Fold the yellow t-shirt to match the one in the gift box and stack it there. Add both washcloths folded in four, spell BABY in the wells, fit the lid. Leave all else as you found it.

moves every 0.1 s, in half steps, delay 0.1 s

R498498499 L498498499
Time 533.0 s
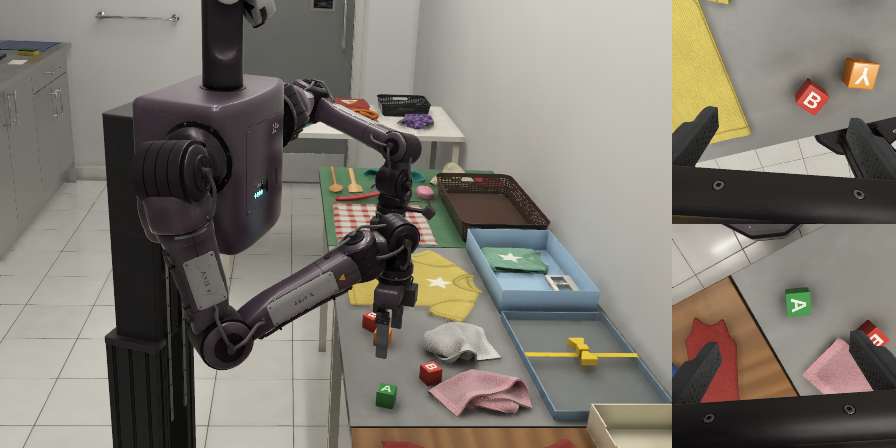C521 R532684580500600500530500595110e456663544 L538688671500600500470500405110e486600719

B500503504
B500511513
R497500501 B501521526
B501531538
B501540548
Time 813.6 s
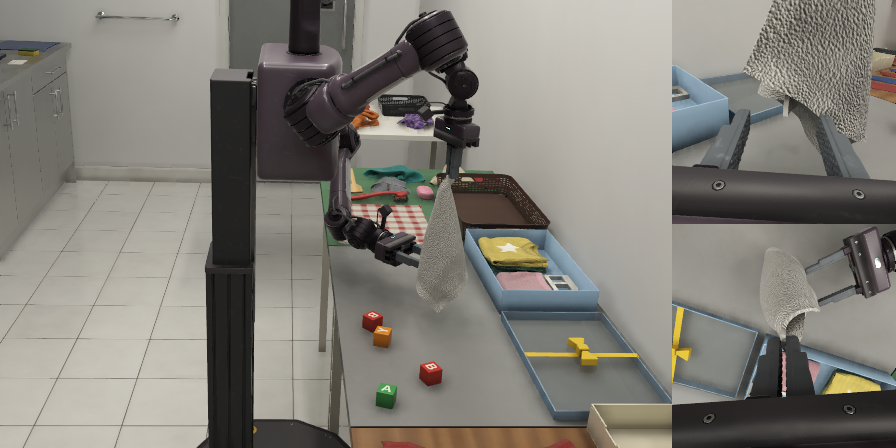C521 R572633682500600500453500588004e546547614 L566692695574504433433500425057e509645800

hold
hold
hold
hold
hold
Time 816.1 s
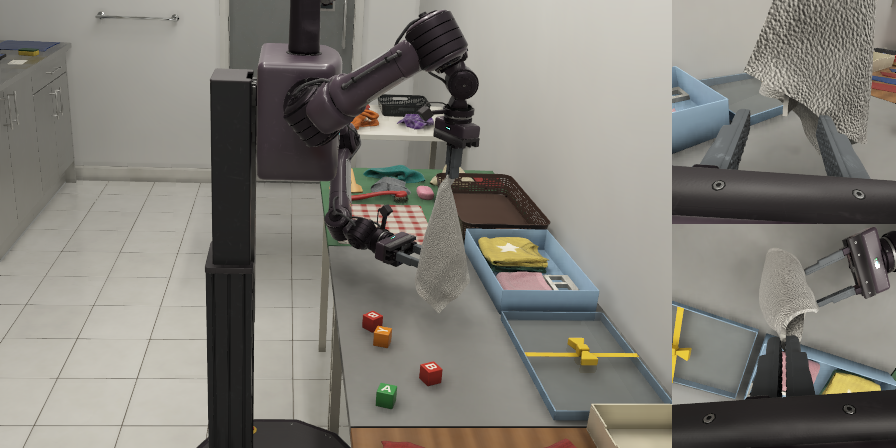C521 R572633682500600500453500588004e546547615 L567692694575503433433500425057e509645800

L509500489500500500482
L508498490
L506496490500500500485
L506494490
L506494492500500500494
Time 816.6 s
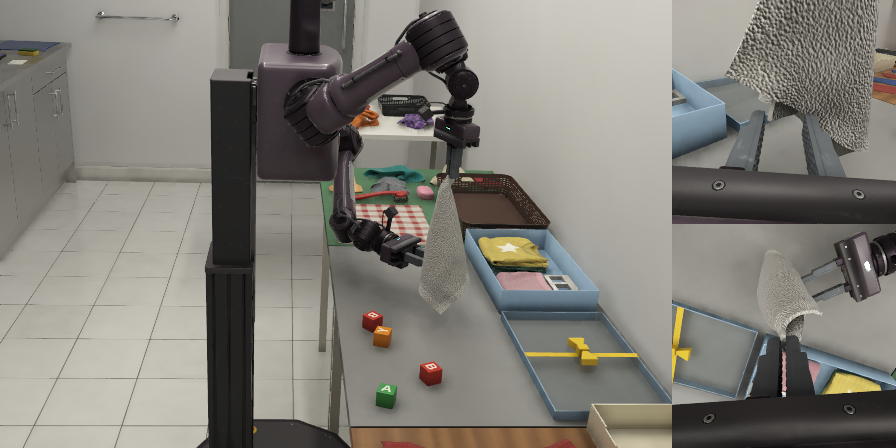C521 R572633682500600500453500588004e546547615 L570692691574503433433500425032e511647798

L505494493
L502494496500500500494e512496498
L498494499
L498494499
hold
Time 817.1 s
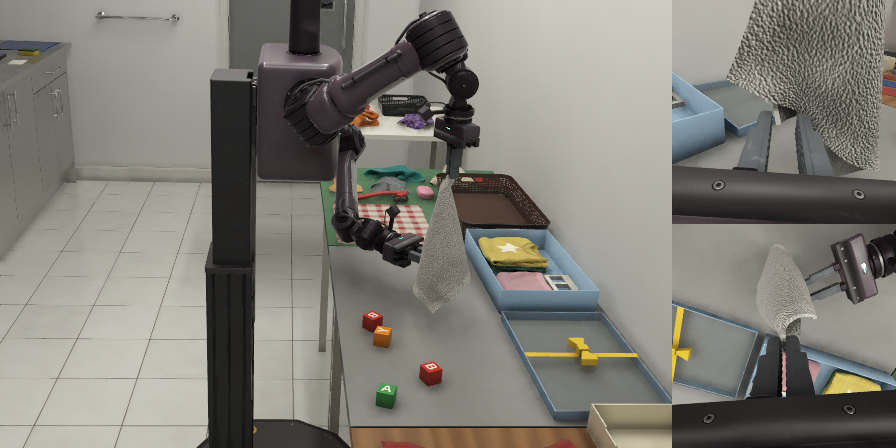C521 R572633682500600500453500588004e546547615 L571690690574503433433500425020e513646797

hold
hold
hold
hold
hold
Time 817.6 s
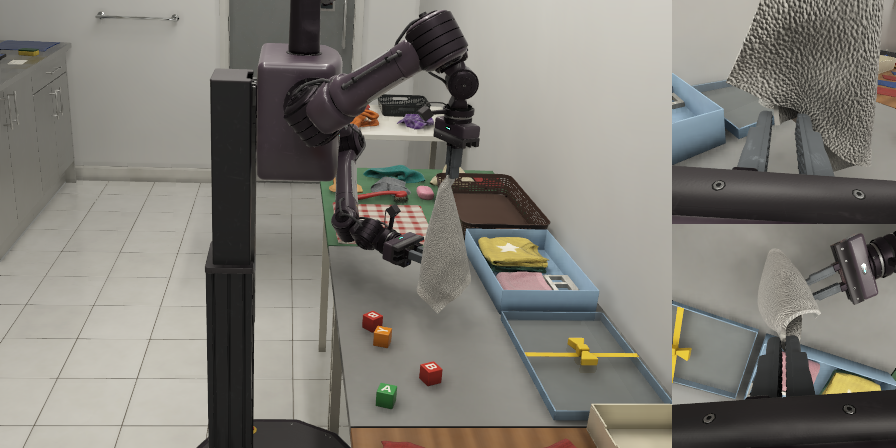C521 R572633682500600500453500588004e546547614 L571690690575503433433500425020e513646797

L498498499500500500490
L498498499500500500490
L498498499500500500490
L498500499500500500492
L498500499500500500495
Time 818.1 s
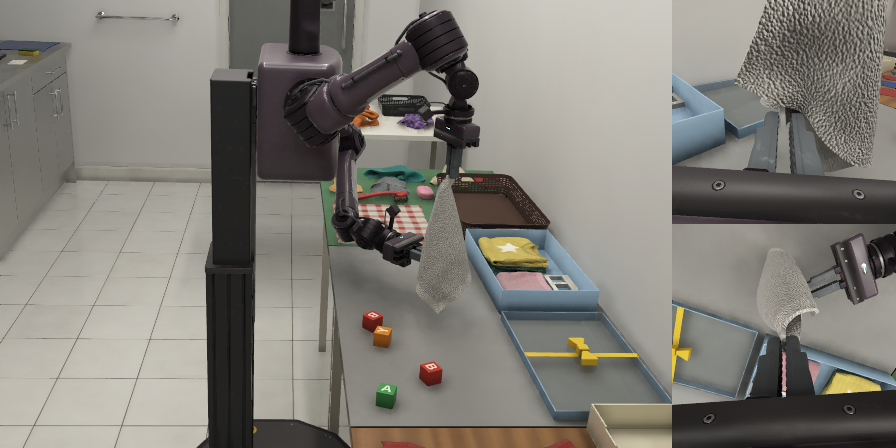C521 R572633682500600500453500588004e546547614 L571690690575503433433500425009e513646797

L498498499500500500495
hold
hold
hold
hold
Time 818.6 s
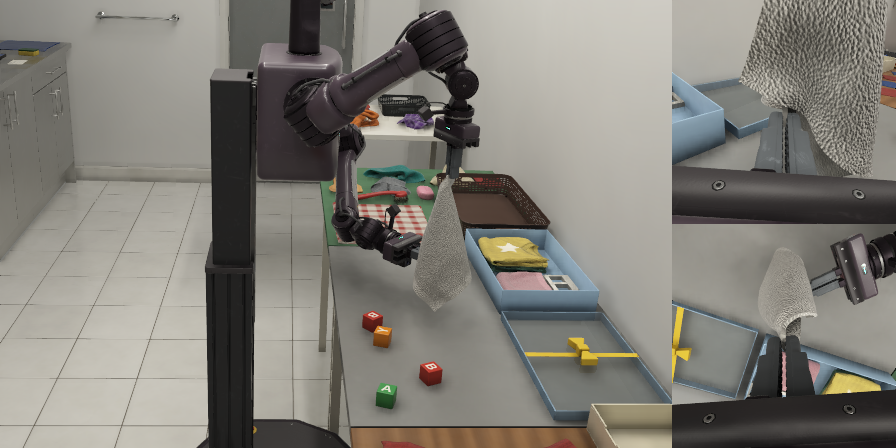C521 R572633682500600500453500588004e546547614 L571690690575503433433500425003e513646797

hold
hold
hold
hold
hold
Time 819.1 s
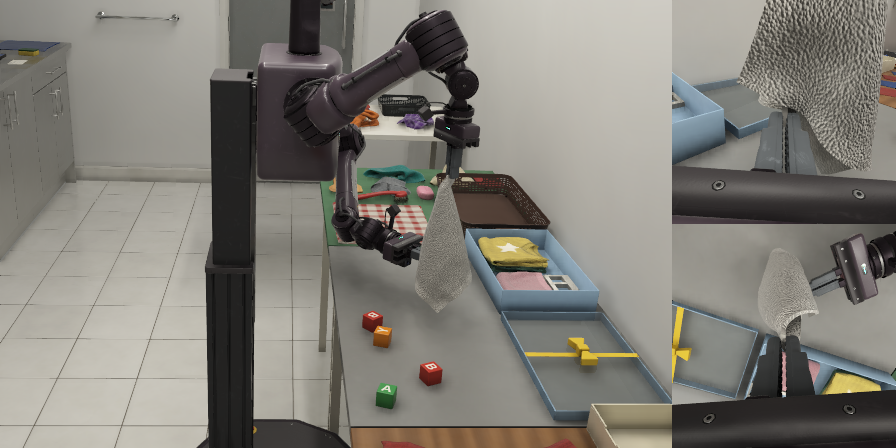C521 R572633682500600500453500588004e546547614 L571690690575503433433500425003e513646797

hold
hold
hold
hold
hold
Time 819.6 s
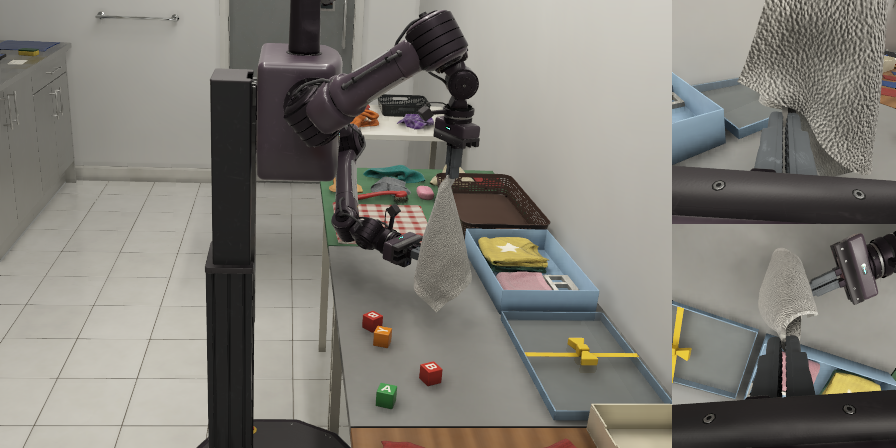C521 R572633682500600500453500588004e546547614 L571690690575503433433500425003e513646797

hold
hold
hold
hold
hold
hold
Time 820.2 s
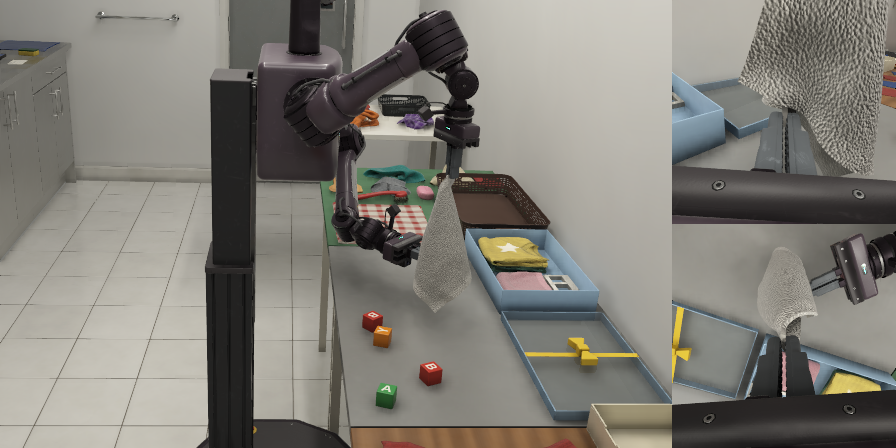C521 R572633682500600500453500588004e546547614 L571690690575503433433500425003e513646797

hold
hold
hold
hold
hold
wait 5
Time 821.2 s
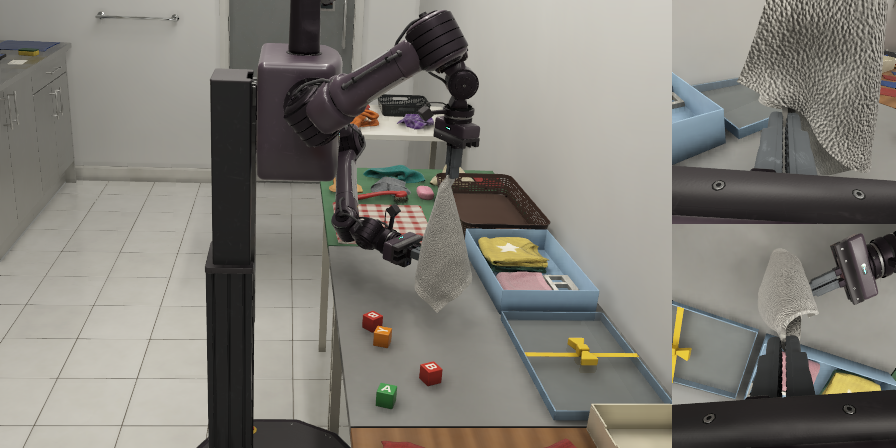C521 R572633682500600500453500588004e546547614 L571690690575503433433500425003e513646797

hold
hold
hold
hold
hold
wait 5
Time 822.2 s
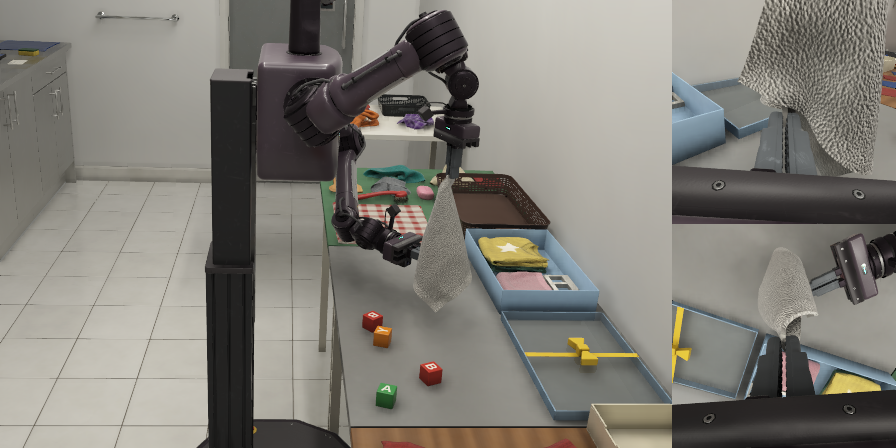C521 R572633682500600500453500588004e546547614 L571690690575503433433500425003e513646797

hold
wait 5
R498500499500488500500 L497496507504510502500
R498500499500478500500 L498492514506520502500
R498502499500474500500 L499488519507524505500
R498502499500472500500e497494503 L499488517507524505500
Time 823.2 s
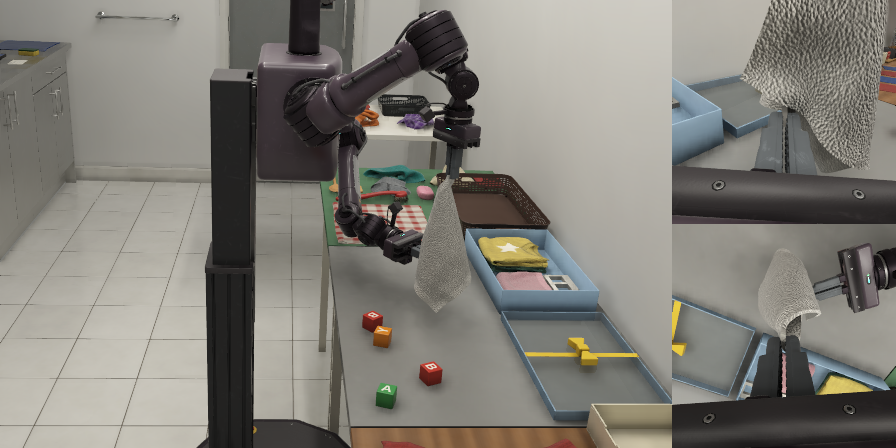C521 R572633682500600500446500584004e546547615 L571689692570506428428501430003e514642801

R499502497500472500500 L498490516507524505500
R497502497500472500500 L498490516505524504500
R497502497500472500500 L499488517505522504500
R499500497500474500500 L498488516507522505500
R499500497502474501500 L498490516507524503500
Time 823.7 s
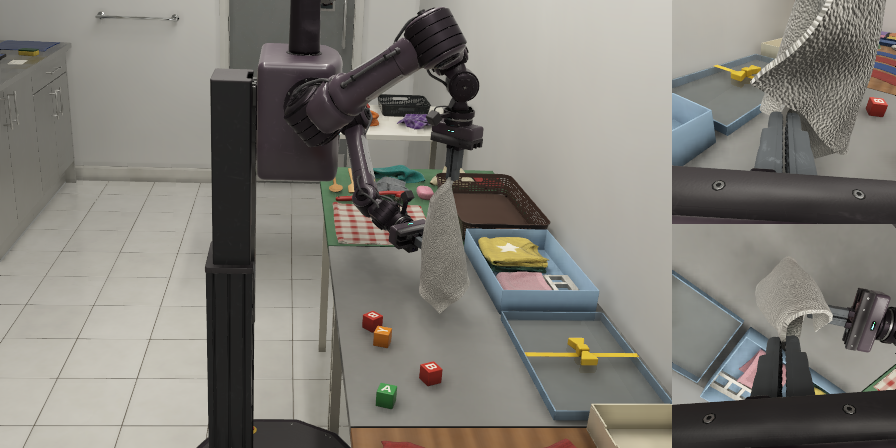C521 R573634682500600499425500567004e545546615 L571687697552513416415500448003e517629811

R498502499502472501500 L499488519507524503500
R499504497500474500500 L500484522513522505500
R499504497501476498500e498494506 L498478525517518505500
R499504497501478498500 L499476530520516504500
R498504495500478500500 L498476532522516505500
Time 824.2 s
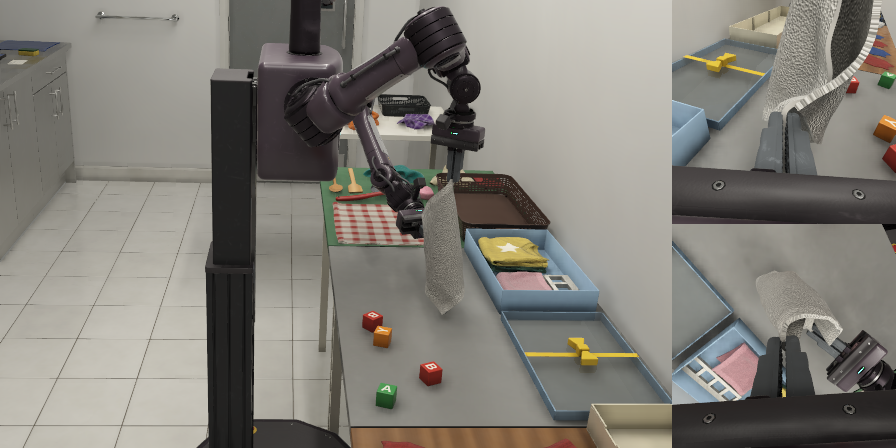C521 R573635682500600500411500546004e545545615 L571683703534524409406501466003e518617817

R498504495500478500500 L499476530522518505500
R500504496500478500500 L499476530521518506500e504452510
R500504496500476500500 L499476530521516506500
R500504496500476500500 L498476532522516505500
R498504495500478500500 L498476532522518505500
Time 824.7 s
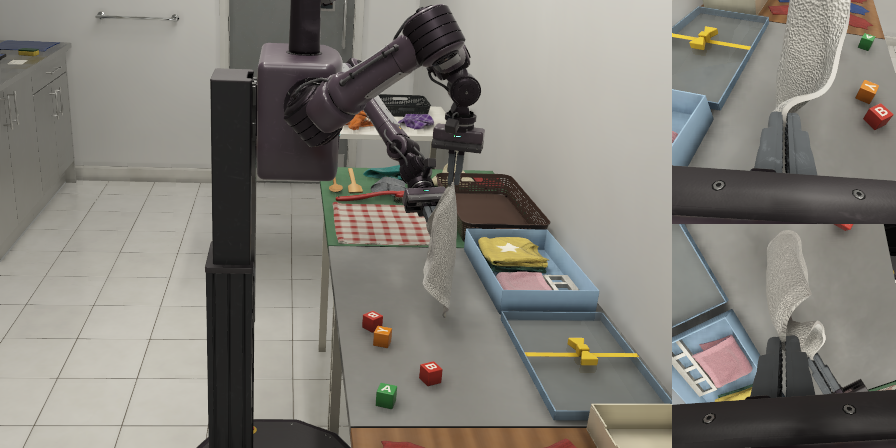C521 R574637681500600500404500526004e544544615 L571677712518544412402501481003e516604822

R497504497501480498500 L500476532524516505500
R499508497501484498500 L499476528524510505500
R501512498500488500500 L500476522526506504500
R501512498500490500500 L501476520527504502500
R499512497500490500500 L501476520528502501500
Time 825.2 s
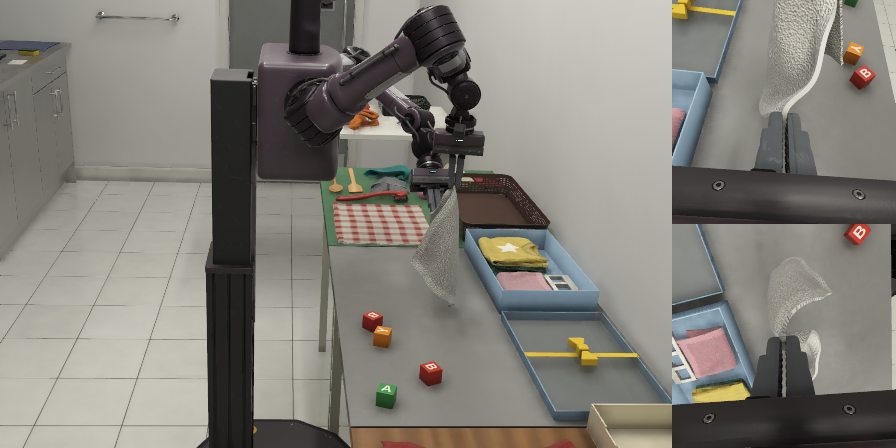C521 R574639681500600500400500509004e545545615 L571670720506563422400500492003e516595823

R499512497500490500500 L498478521528502501500
R499512497500492500500e503500508 L500476522529502503500
R501512498500492500500 L500474522529502503500
R501512498501490498500 L499474523528502501500
R500512500501490498500 L501474524528502501500e527464483
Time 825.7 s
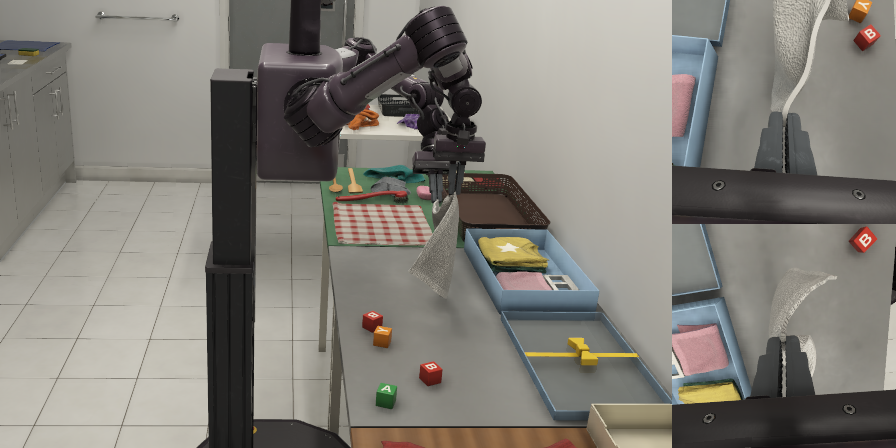C521 R574643681500600500400500501004e546545617 L572664727504581441400500494003e520588821

R498512499500492500500 L500476522527502502500
R501514498 L500482515525502502500
R501514498 L500486506525500502500
R500514500 L500488504525500502500
R500514500 L500490504523500501500
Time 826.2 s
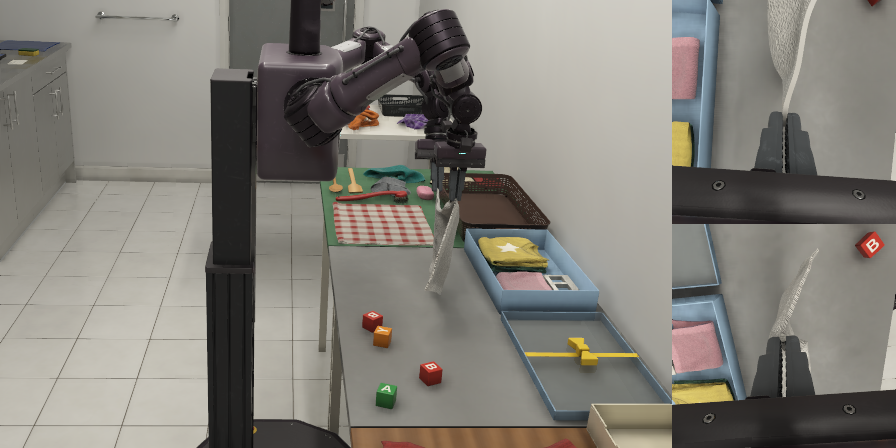C521 R575647681500600500400500495004e548547618 L572658732502594465400500495003e529579815

R500514500 L500488506523500501500
R500512500 L500488506525502502500
R500512500 L500488504525502502500e536456454
R500514500 L500488504523500501500e530448452
R500514500 L500486506523500501500e525448450
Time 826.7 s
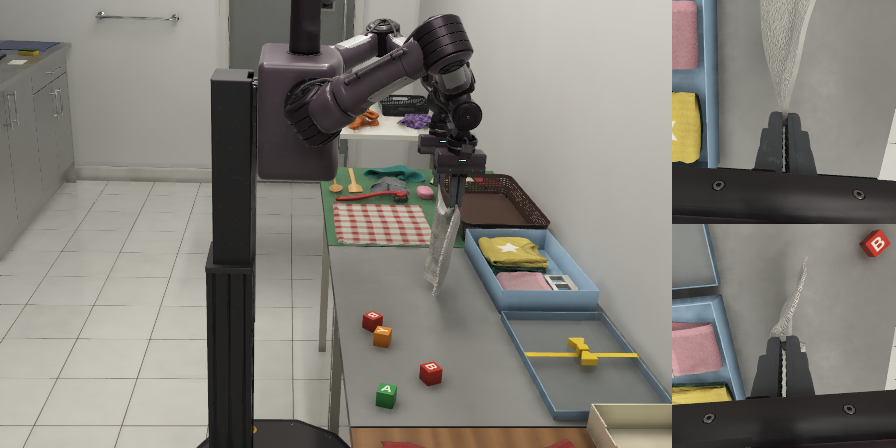C521 R576651682500600500400500495004e549549619 L573656734501599485400500495003e536572807

R500512500 L498488506523500503500e523452449
R498508499 L498492504514500502500e516474466
Le507490488
R497498501500498500500 L497500501
R497498501
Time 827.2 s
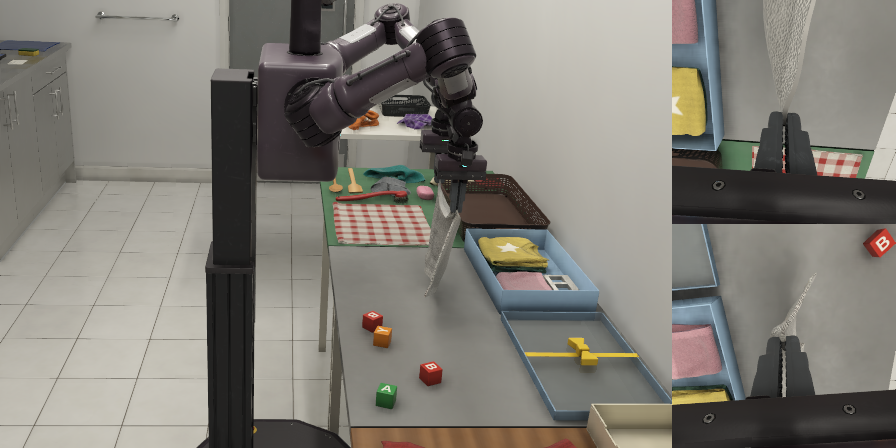C521 R576653682500600500400500495004e551550620 L574653735500600500400500495003e540562797

hold
hold
hold
R497498497
hold
